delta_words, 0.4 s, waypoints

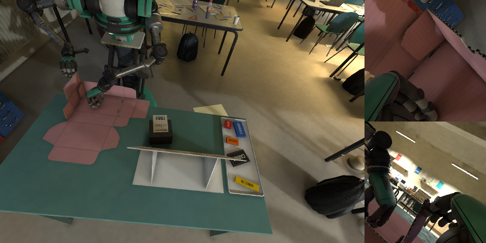R -543 665 793, 29 67 -69, 25 -74 -62, 73, tips 15 3 124, 22 91 125, 4 91 125, -13 91 122, -27 89 109. L -406 761 684, -1 99 -17, 100 0 -6, 0, tips 11 -44 119, 23 -45 122, 3 -50 125, -12 -51 122, -28 -53 109. Base. Camera 1557, 10 78 62, 99 -13 0

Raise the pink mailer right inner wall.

R left 9 down 3 away 2 tipaway 0 close 1t500500500i500499500m500499500r501500500l499503499 L right 2 down 9 tipaway 0t499502501i503491504m501500500r500500500
